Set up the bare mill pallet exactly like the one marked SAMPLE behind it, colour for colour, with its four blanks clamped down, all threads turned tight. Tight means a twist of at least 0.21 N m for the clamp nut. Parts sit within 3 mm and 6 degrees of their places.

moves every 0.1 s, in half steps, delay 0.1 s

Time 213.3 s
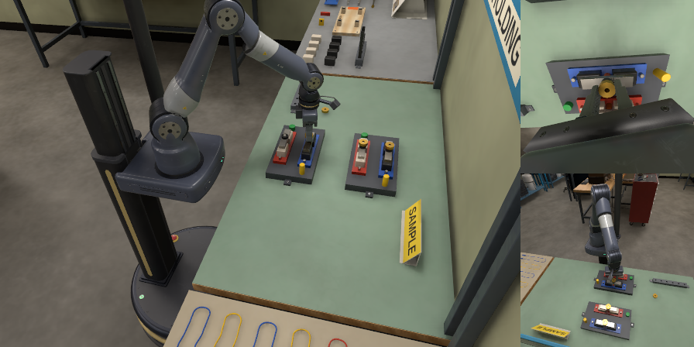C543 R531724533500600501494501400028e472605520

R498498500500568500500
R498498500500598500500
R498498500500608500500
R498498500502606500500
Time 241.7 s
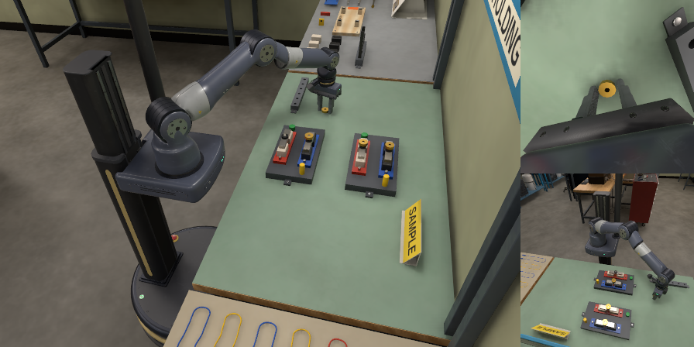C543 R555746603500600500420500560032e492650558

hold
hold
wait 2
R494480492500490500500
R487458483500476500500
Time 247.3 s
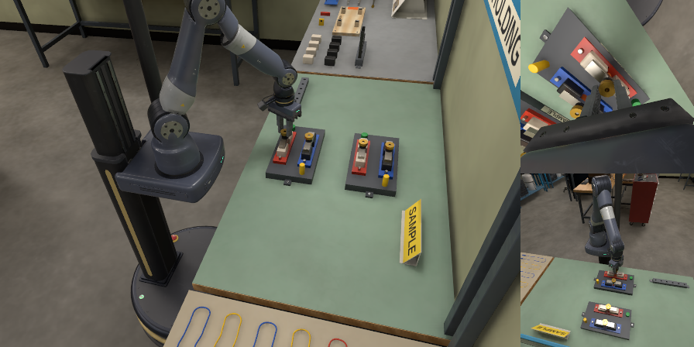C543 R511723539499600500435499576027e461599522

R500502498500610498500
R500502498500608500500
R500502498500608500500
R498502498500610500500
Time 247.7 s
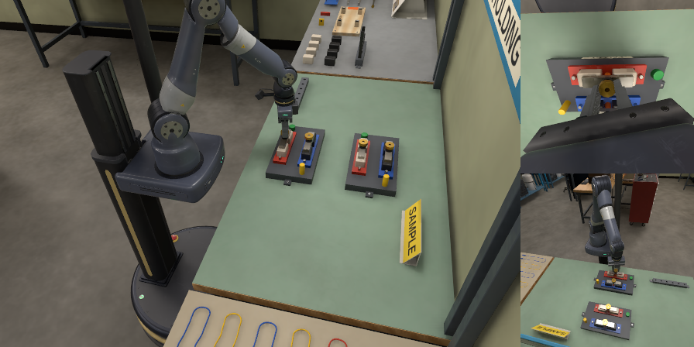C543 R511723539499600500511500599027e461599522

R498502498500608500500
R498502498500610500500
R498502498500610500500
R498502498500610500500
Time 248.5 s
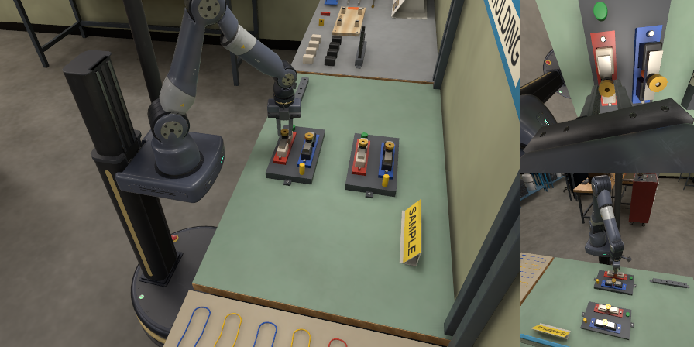C543 R511723539499600500598501482027e461599521

R498502498500610500500
R498502498500602500500
R498502498500566500500
R498502498500524500500
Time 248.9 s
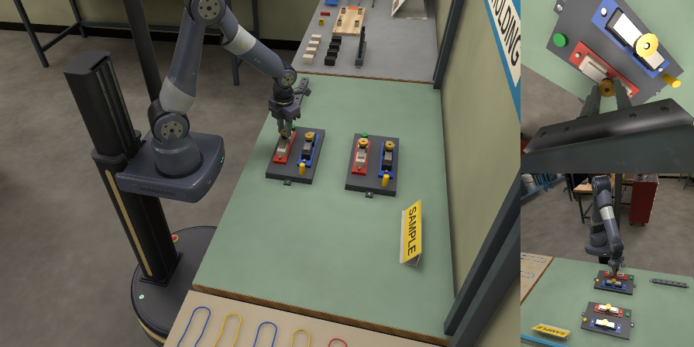C543 R511723539499600500559501419027e460599521

hold
hold
R498502498500500500510
hold
hold
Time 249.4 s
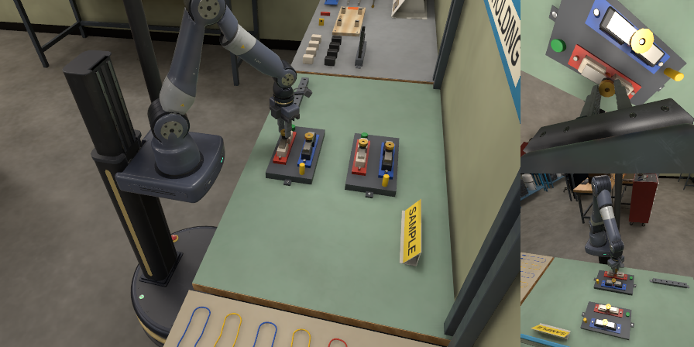C543 R511723539499600500555501417028e460599521

hold
R498500498500476500500
R500500498500432500500
R500498498500402500500
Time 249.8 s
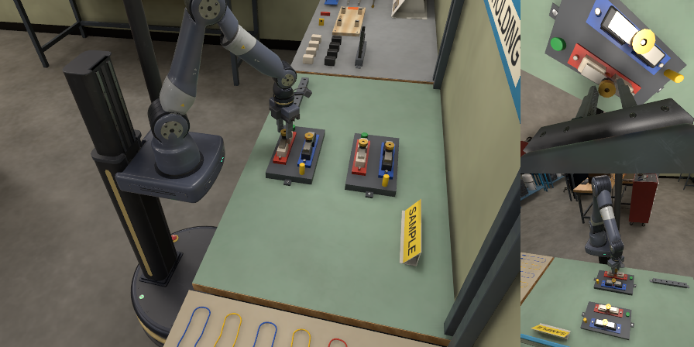C543 R511724539499600500561501421037e461599521

R500498498500394500500
R498498500500394500500
R498500500500392500500
R500500498500390500500
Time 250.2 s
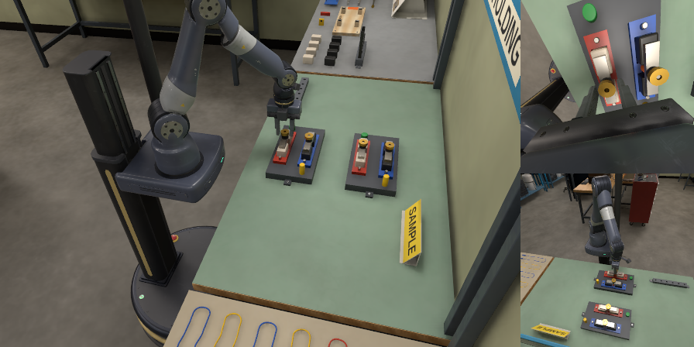C543 R511724539499600500599501486037e461599522

R500500498500392500500
R500498500500392500500
R498498500500390500500
R498498498500392500500
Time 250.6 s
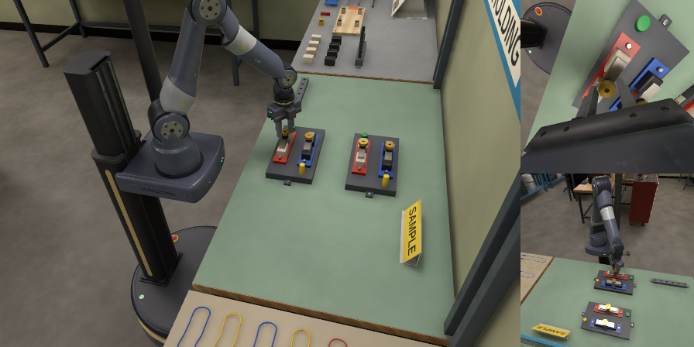C543 R511724539499600499577501563037e461599522

R498498498500392500500
R498500500500392500500
R498500500500390500500
R500500498500392502500
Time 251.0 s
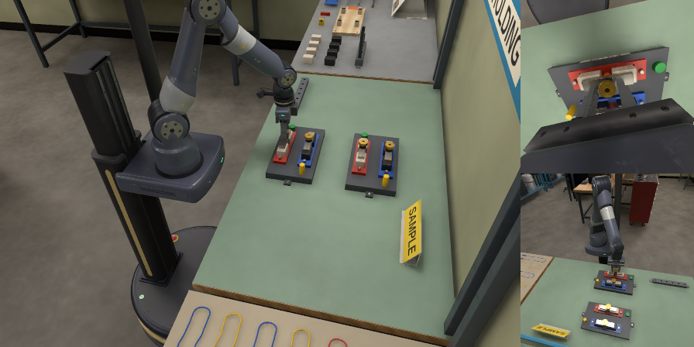C543 R511724539500600500506500600037e461599522

R500498498500392500500
R498498498500394500500
R498498500500392500500
R498500500500392500500
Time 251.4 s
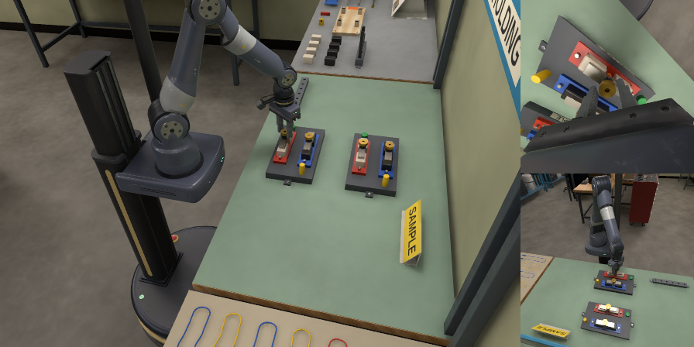C543 R511724539499600500431500572037e461599522

R498500498500394500500
R498498498500392500500
R498498498500392500500
R498498498500390500500
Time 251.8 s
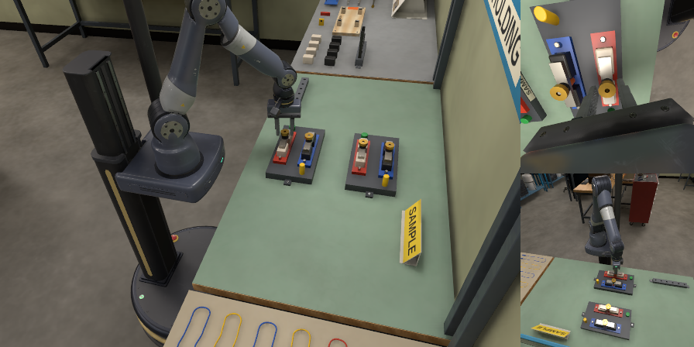C543 R511724539499600500401499488037e461599522

R500500498500392500500
R500500498500392500500
R498498498500392500500
R498498500500390500500
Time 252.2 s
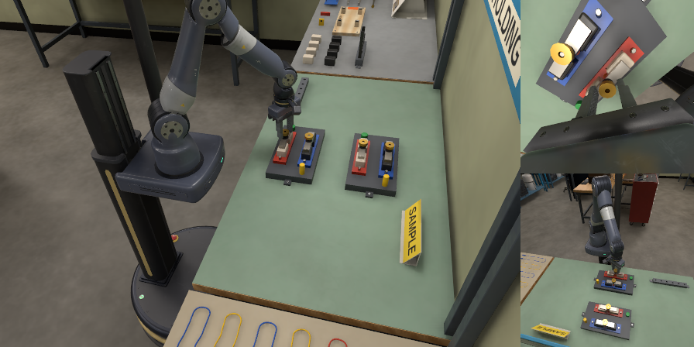C543 R511724539499600500433499426037e461599522

R498498500500390500500
R498500498500418500480
R498500498500460500500
hold
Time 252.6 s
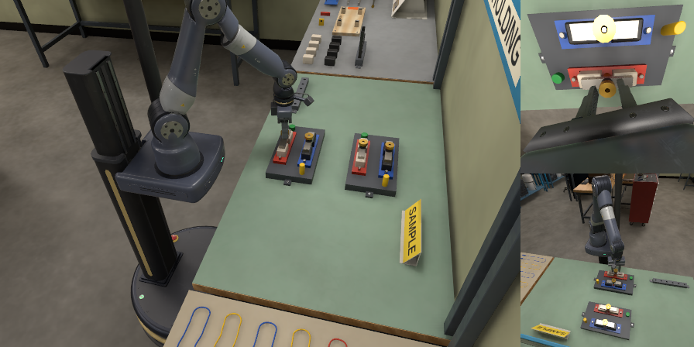C543 R511724539499600500501500400034e461599522

hold
R500498498502526500500
R500498498500568500500
R500498498500598500500
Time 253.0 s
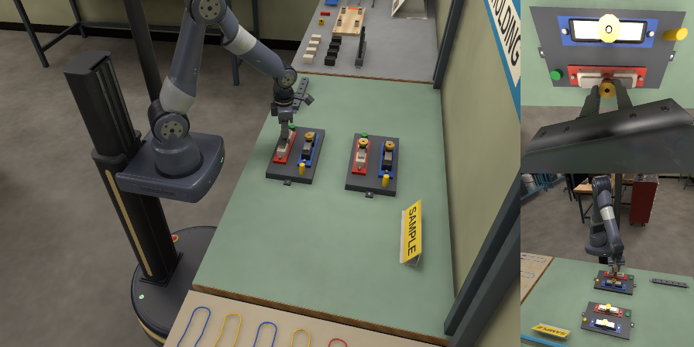C543 R511724539499600500498500400029e461599522

R500500498500606498500
R498500498500606498500
R498498500500608500500
R498498500500608500500
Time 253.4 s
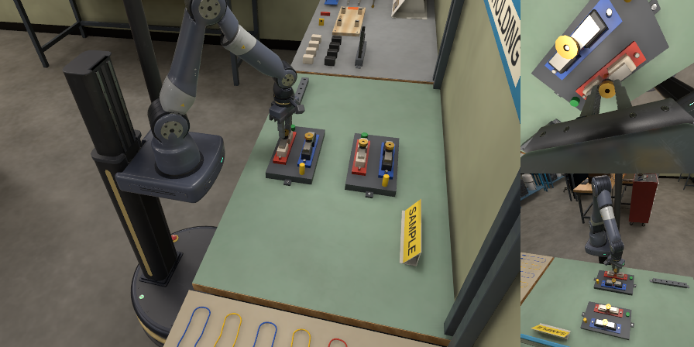C543 R511724539499600500429500430027e461599522

R498498500500608500500
R498498500500608500500
R498498500500608500500
R500498500500606500500
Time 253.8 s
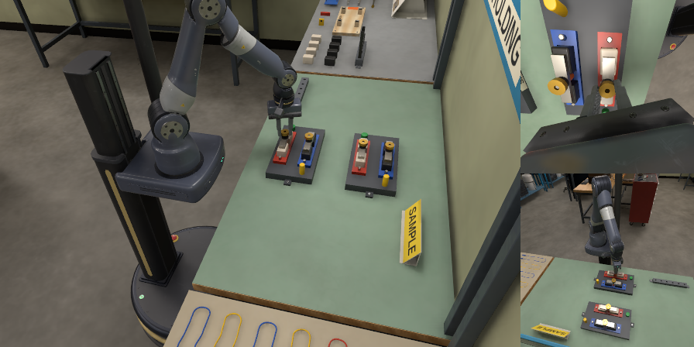C543 R511724539499600500400499505027e461599522

R500498500500610500500
R500498500500610500500
R500498500500610500500
R500500500500608500500
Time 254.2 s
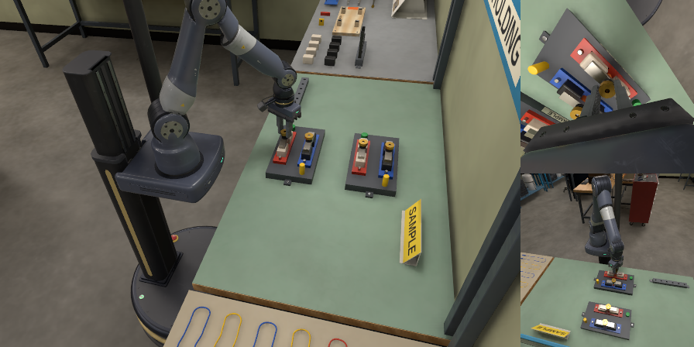C543 R511724539499600500435500576027e461599522

R500500500500606500500
R500498498500608500500
R500498498500608500500
R500498498500610500500
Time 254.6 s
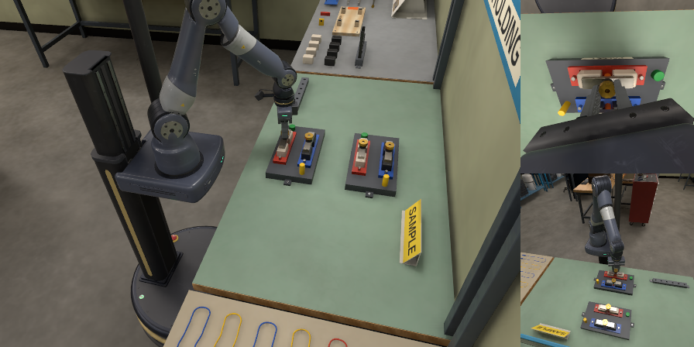C543 R511724539499600500511500599027e461599522

R500498498500610500500
R500498498500608500500
R500498498500606500500
R500498498500608500500
